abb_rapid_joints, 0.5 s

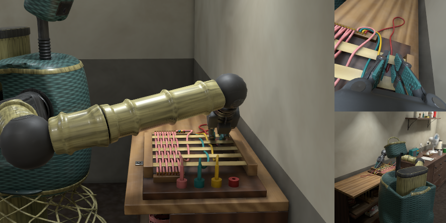R joints 104 53 88 95 -40 -81 -68, 721 -175 51, -24 66 -71, 94 34 0, 16. Torso joints 366. Base. Camera 926 -1334 432, -28 92 -26, 96 29 0
MoveAbsJ [104.0,53.4,87.6,95.1,-40.0,-80.5,-68.1], vmax, fine, tool0;
g_MoveTo 16.2;
Set_torso [366.0];
Set_base [0.0,0.0,0.0];

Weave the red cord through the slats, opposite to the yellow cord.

MoveAbsJ [103.9,53.3,87.5,95.1,-39.8,-80.7,-68.6], vmax, fine, tool0;
g_MoveTo 5.2;
Set_base [-0.1,0.0,0.0];
